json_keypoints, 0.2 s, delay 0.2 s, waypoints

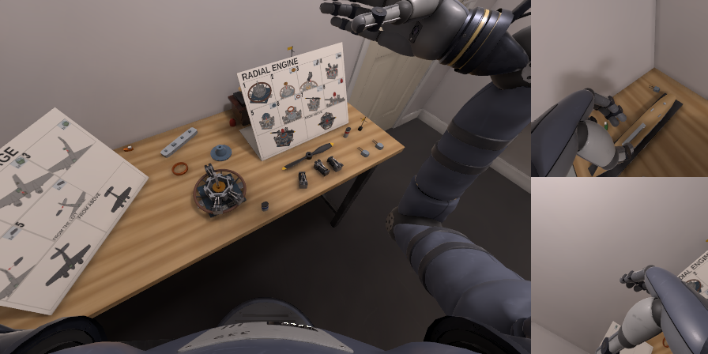R 454 -98 531, -11 99 5, 99 11 5, 96, tips 15 -12 123, 21 106 124, 4 106 125, -13 107 122, -28 104 102. L 201 753 270, 38 2 -93, 23 -97 7, 33, tips 15 -23 124, 23 -71 125, 6 -71 125, -10 -40 66, -21 -40 60. Base. Head 0 54. Camera 123 0 624, 58 0 -81, 0 -100 0
{"right": {"points": [467.7, -217.6, 525.0, 396.4, -105.0, 528.0, 511.5, -92.0, 533.4], "thumb": [14.9, -12.1, 123.1], "index": [21.1, 105.7, 124.2], "middle": [3.9, 106.3, 125.3], "ring": [-12.6, 106.7, 121.6], "little": [-28.2, 104.4, 102.2]}, "left": {"points": [155.7, 750.3, 380.9, 206.9, 727.5, 271.5, 194.7, 779.1, 268.0], "thumb": [14.6, -22.8, 124.1], "index": [23.3, -71.0, 125.3], "middle": [6.2, -71.0, 125.2], "ring": [-10.1, -40.4, 65.8], "little": [-21.5, -39.5, 59.7]}, "base": [0.0, 0.0, 0.000], "head": [0.000, 0.950]}

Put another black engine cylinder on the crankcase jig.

{"right": {"points": [467.8, -217.4, 524.8, 396.6, -104.8, 527.9, 511.7, -91.8, 533.4], "thumb": [14.9, -12.0, 123.1]}, "left": {"points": [81.9, 800.1, 279.1, 125.1, 810.7, 164.5, 81.0, 840.1, 162.9], "thumb": [14.7, -22.6, 124.1], "middle": [6.2, -71.3, 125.2], "ring": [-10.2, -41.2, 65.7], "little": [-21.2, -39.5, 59.8]}, "head": [0.002, 0.951]}
